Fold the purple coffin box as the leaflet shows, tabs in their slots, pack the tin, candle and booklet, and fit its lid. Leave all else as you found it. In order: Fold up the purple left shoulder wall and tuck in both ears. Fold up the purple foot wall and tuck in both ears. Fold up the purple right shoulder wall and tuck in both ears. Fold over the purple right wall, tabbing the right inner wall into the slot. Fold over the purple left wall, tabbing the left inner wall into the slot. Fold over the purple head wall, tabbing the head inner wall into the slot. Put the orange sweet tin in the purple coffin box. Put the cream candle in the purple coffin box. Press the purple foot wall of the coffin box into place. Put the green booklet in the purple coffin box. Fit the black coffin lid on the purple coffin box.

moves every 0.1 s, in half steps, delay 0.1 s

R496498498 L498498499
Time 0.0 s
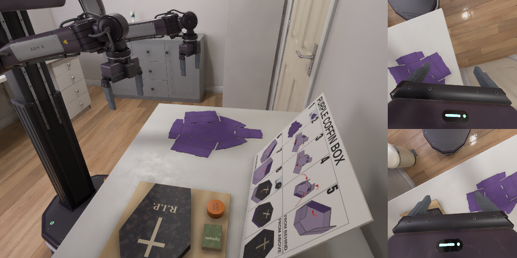C532 R445579417500600500553500585110e356541412 L495587511500600500553500585110e405544508

R498498499
R509492500496496494500
R525484499493492488500
R541474497487486481500 L496498500
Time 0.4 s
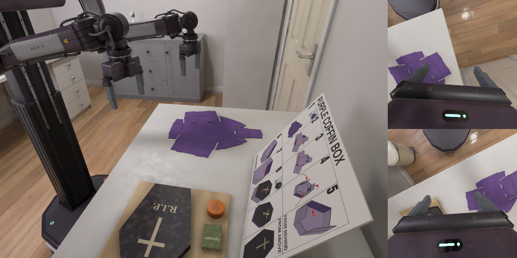C532 R448578417504600497550500587110e357541410 L495587511500600500553500585110e405544508

R555462500482480474500
R567450507479472466500
R576440516477466460500
R580432527474460457500
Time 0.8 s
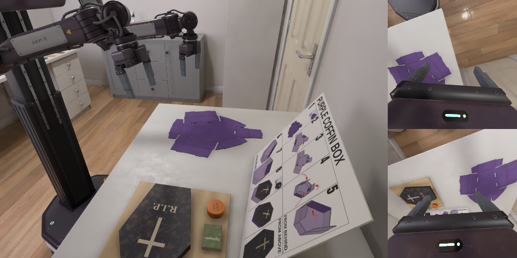C532 R461569418526596486535504594110e360539405 L495587511500600500553500585110e405544508

R581426540470454455500
R573426557470446455500
R559434572470440455500e535462439
R540446583469434459500e537452431
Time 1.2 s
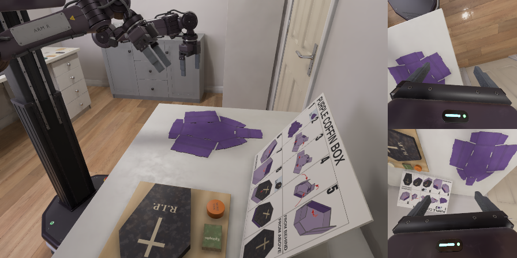C532 R480552431566573484497524597110e370531390 L495587511500600500553500585110e405544508

R517468586470430466500e534446432
R496494582473430474500e527442433
R483518559478434481500e523436433
R477534529487440490500e517428431
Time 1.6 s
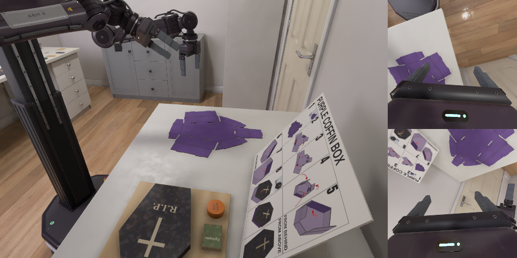C532 R482550447582557509458548577110e376518375 L495587511500600500553500585110e405544508

R469550501494448499500e510424432
R457560475494452508500e506420436
R444566454495458515500e499418442
R435566432497464525500e493416446
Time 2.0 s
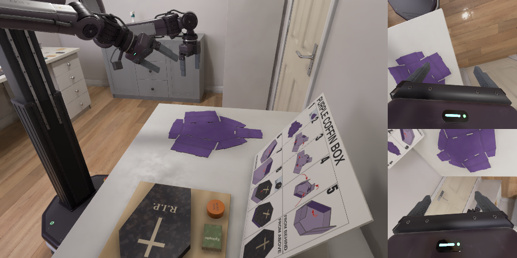C532 R473563443571561535432548554110e377500360 L495587511500600500553500585110e405544508

R429558416499472530500e487420452
R425550405498480532500e484426459
R424538402500486533500e482432467
R426526403502490534500e482438474
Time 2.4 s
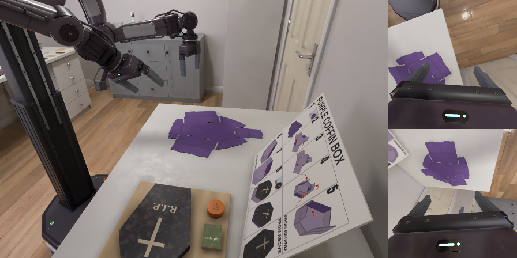C532 R457575423548576544414530541110e373484351 L495587511500600500553500585110e405544508

R428516409502494532500e480444477
R433510417503498530500e484452483
R442502431503500526500e482462487
R451496444503502521500e487468490
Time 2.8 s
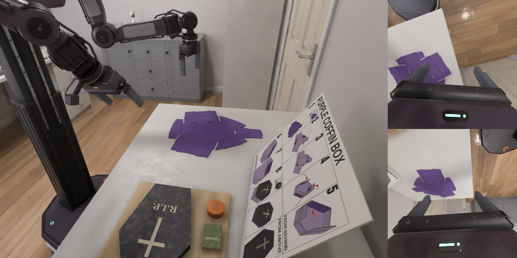C532 R443577405529583547409509540110e368473346 L495587511500600500553500585110e405544508

R462496458503502517500e493478492
R473496472501502512500e495484496
R484498486e500490500
Re503498499
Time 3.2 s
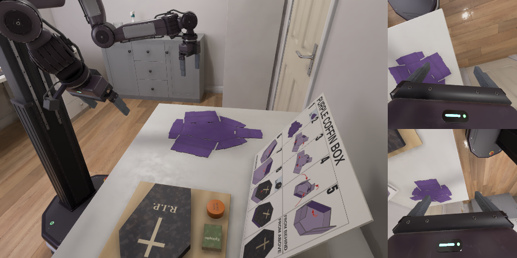C532 R437577398522585548409500542110e365468345 L495587511500600500553500585110e405544508

hold
R498500499
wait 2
R497498501
R495498502
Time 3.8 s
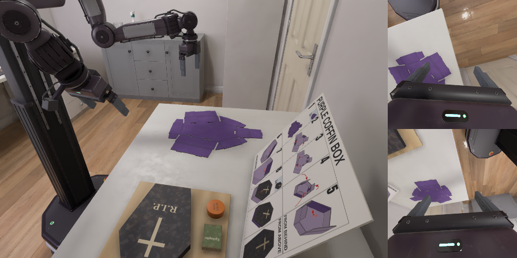C532 R437577398522585548409500541110e365469345 L495587511500600500553500585110e405544508

hold
hold
hold
L499498497
L504496491501506498500
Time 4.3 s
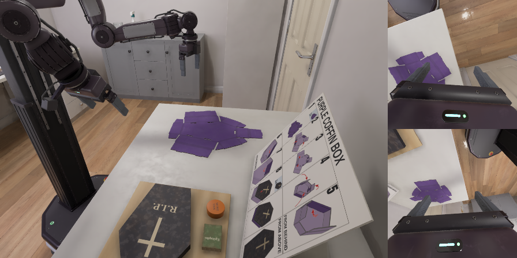C532 R437577398522585548409500541110e365469345 L495587511500600500553500585110e405544508

R497498501 L512494479502514496500
L519492465503522495500
L526490450503530493500
L533486436502540490500
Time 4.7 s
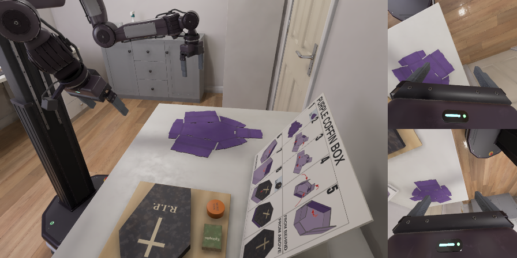C532 R437576399522585548409500541110e365469345 L500586503504600502566496575110e408543508

L538482420503548488500
L540480406505556485500
L541476389507564481500
L540470373505568480500
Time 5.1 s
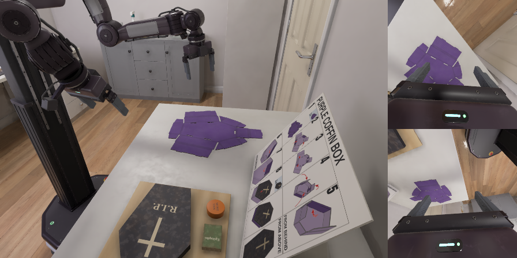C532 R437577398522585548409500541110e365468345 L509582482516599502590485540110e414541506

L536466358504574478500
L528464343504580473500
L515460332505584471500e552476478
L501458326505588471500
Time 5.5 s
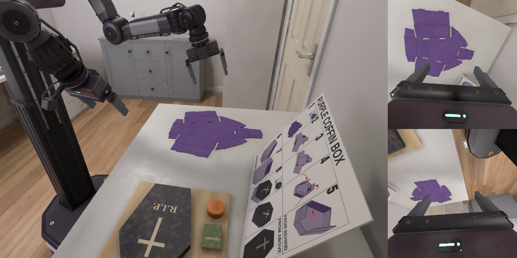C532 R436577398522585548409500541110e365468345 L515574447532594491592467482110e424537501

L485460325505590471500
L468466328505592471500
L452472340507594472500e551460471
L436482359510594474500e553456472
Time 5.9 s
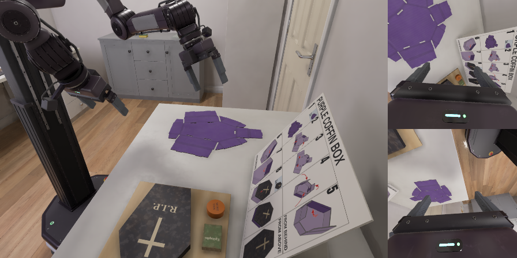C532 R436576398522585548409500541110e365468345 L509567409539587471549453427110e434530495

L428494382514594476500e550454473
L425506407517592479500e547452471
L425516429517588482500e544448472
L431524454518582484500e541446473
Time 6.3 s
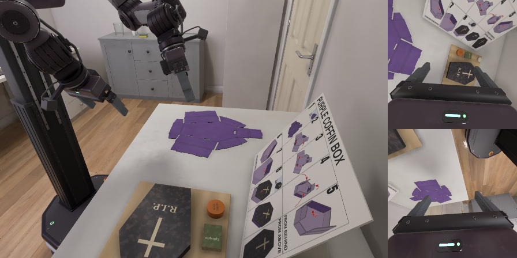C532 R436577398522585548409500541110e365468345 L493569387528586458482462409110e444520490

L442528482521578488500e539444474
L455530505524572491500e533444476
L470530526526564492500e531444477
L485528541525558494500e527446480
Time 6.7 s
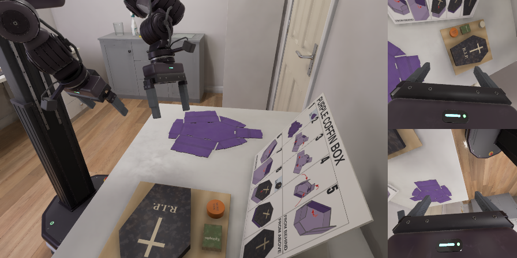C532 R436577398522585548409500541110e365468345 L483576387513592463433481428110e452509486

L497522554526550497500e523448480
L508516563527542499500e518450480
L518510570526536501500e516452481
L524502571523530502500e512454484
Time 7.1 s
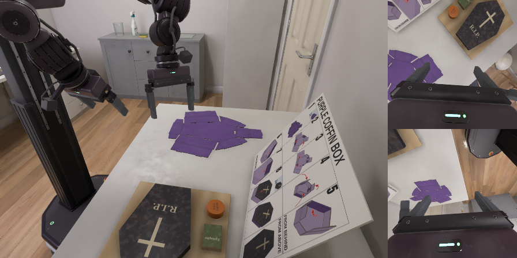C532 R436577398522585548409500541110e365469345 L485581400504598479412494453110e457498483

L527496568522524501500e509458486
L527492564519518502500e506464483
L524490558517514501500e503472484
L521486550513512502500e504474486
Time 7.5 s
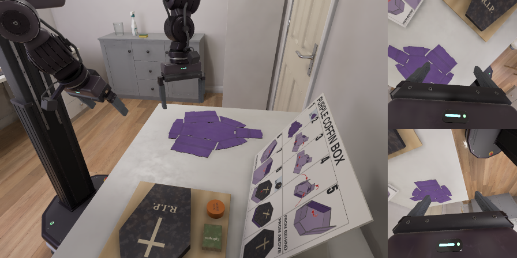C532 R436577398522585548409500541110e365468345 L491580412501600492406498466110e459492483

L516488541510508502500e502478487
L513490533508504502500
L508492521506502501500
L501494512
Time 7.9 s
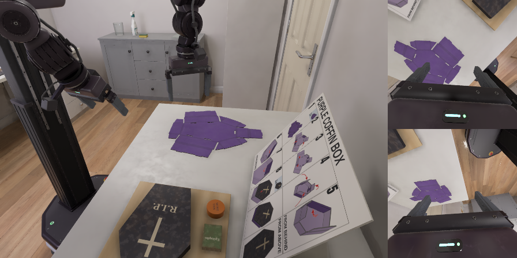C532 R436577398522585548409500541110e365468345 L495578420500600500404500471110e460487482

hold
hold
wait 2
L496498505
L493498506
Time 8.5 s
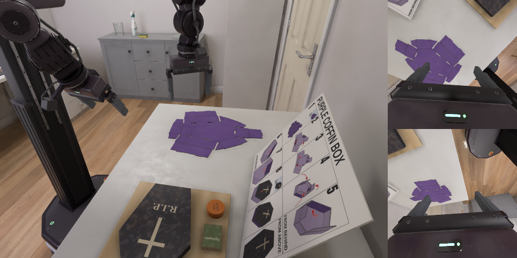C532 R436577398522585548409500541110e365468345 L495577421500600500404500471110e460487482

L493498506
hold
hold
hold
B502499503
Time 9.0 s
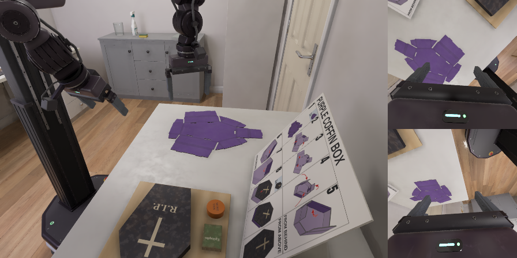C532 R436577398522585548409500541110e365468345 L495577421500600500404500471110e461487483

B507498510
B514496520
B521493529
B527491537
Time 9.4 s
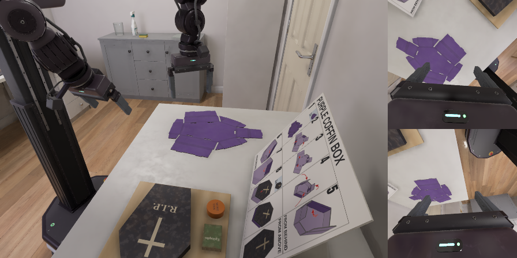C532 R442576399520585549407501538110e376469341 L499577424500600500406500467110e463487484

L500500500500502500500 B532490545
L497498501 B536489551
B539488556
B542488560
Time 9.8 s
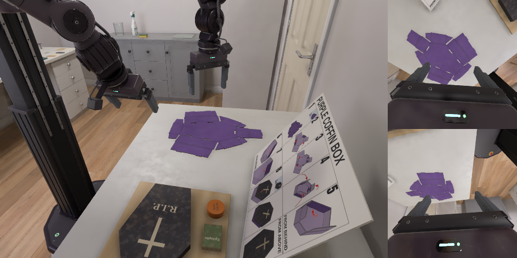C532 R462577402513585552403500524110e407469335 L515577435500600500411500454110e471487491

B543488561
B543488560
B541488559
B539489556
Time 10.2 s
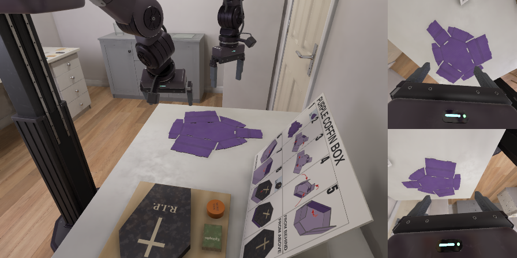C532 R487577410503585553400500505110e444468334 L532577453500600500421500438110e479487500

B536490551
B531491544
B526492537
B520493529
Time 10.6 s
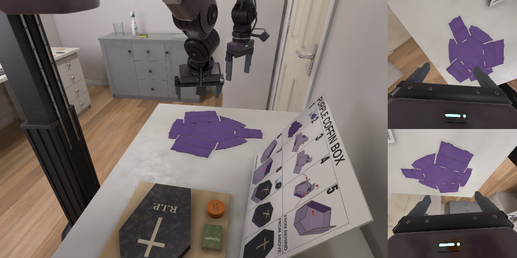C532 R503577420495585553400500491110e467468338 L543577468500600500430500428110e482487506

B513495519
B506498509
hold
hold
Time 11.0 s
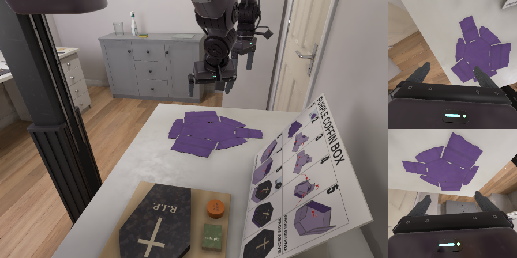C532 R511577425492585552401500485110e480468340 L547577475500600500435500424110e484487510

hold
hold
hold
hold
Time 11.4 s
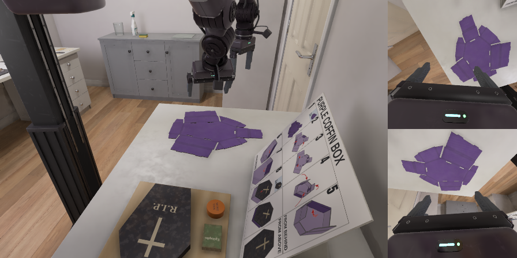C532 R510576425492585552401500485110e480468341 L546577475500600500435500424110e484487509

L496496500
R494496499e502504501 Le503504495
Re499508497
R497496501e498510499 Le503512495
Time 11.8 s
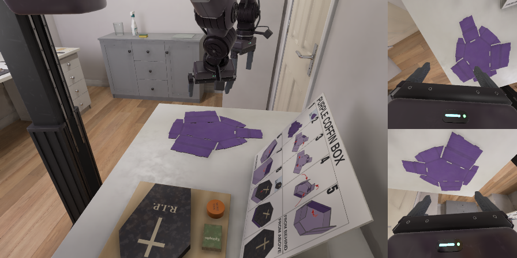C532 R510577424492585552401500485110e479469340 L546577475500600500435500424110e484487510

Re500510500 Le504514495
Re499514497 Le504518497
Re495516496 L497496501e504518497
Re495518496 Le504518497
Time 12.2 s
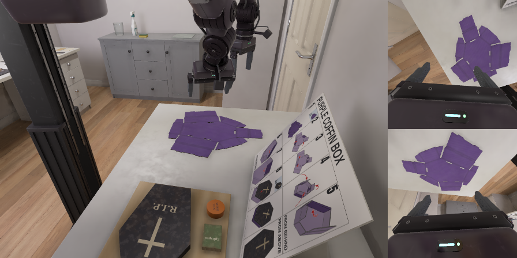C532 R510576425492585552401500485110e478472338 L547577475500600500435500424110e484491511

Re495518496 Le504520497
Re495520496 Le504520495
Re494522495 Le504512495
Re494522495 Le504506495
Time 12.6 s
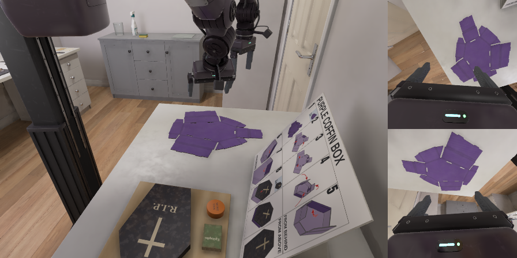C532 R510576425492585552401500485110e476476336 L546577475500600500435500424110e485495513

Re493522497 Le505504494
Re493524497 Le503504493
Re493524497 Le503506493
Re495522497 Le502506492
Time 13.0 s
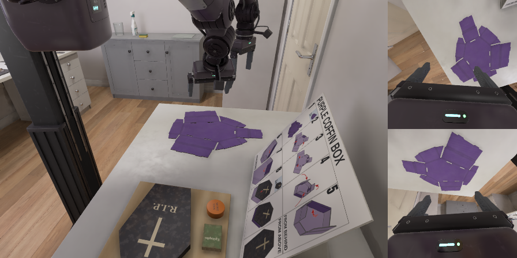C532 R510576424492585552401500485110e473481334 L546577475500600500435500424110e485495514

Re496522498 Le502506490
Re496520500 Le502504490
Re496520500 Le501506489
R497500501e497518501 L497500501e501508489
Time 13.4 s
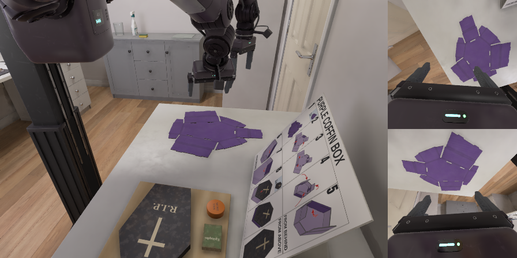C532 R510576425492585552401500485110e471485333 L546577475500600500435500424110e484496514

Re499514502 Le501506489
Re499512502 Le501506489
R497500501 L496500500
hold
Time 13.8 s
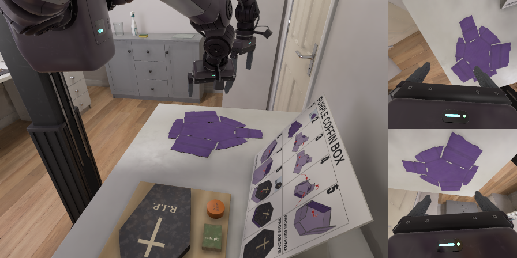C532 R510576425492585552401500485110e470487333 L547577475500600500435500424110e484497514

hold
hold
hold
R499506502500500500460 L497504501500500500460
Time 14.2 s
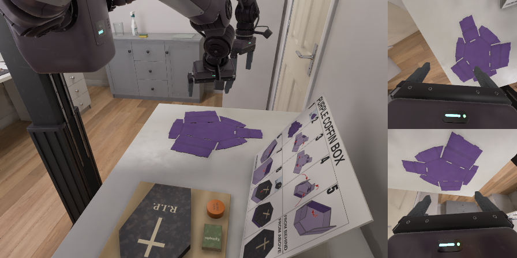C532 R510576425492585552401500485110e470487333 L546577475500600500435500424110e484497514

R502534514500500500460 L497530501500500500460e502506490
R507568528500500500460 L496562503500500500460e504510486
R512594536 L496584503e508524484
R515604543500500500460 L499594502500500500460
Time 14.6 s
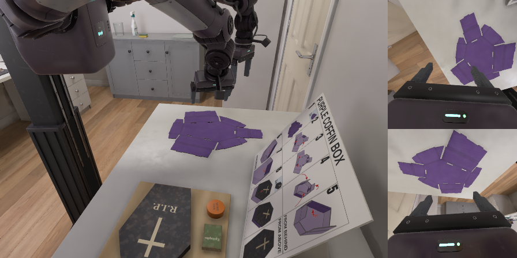C532 R512587429492585552401500485095e474491336 L546586476500600500435500424089e484498513

R515610543500500500460 L498600504501498498460
R513608542501500498465 L496600503499498497460
R510598536e529562560 L496596500498500499460
R507586523e518566546 L496590500500500500460
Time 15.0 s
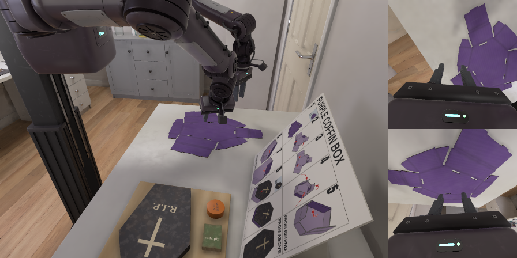C532 R516614439491585552401499484038e485508352 L547612476499600500436500423027e486512508

R504574511e505568527 L496572500501500498473
R499560502 L496550500
R498542499 L496524500
R498528499 L497506501
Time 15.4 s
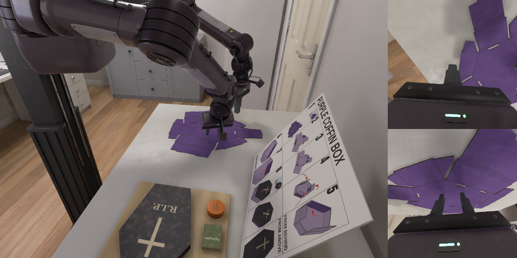C532 R516628440491585553401500484038e486520356 L546624476500600500436500423000e486519505

R498518499
R496516498
hold
R496516498497500501500
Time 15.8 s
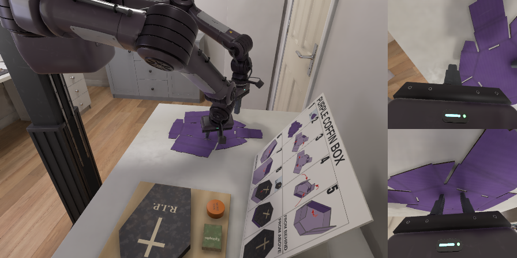C532 R516629440492584553401501484038e486521357 L546624476500600500436500423000e486519504

L499500502
hold
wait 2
L501498503
hold
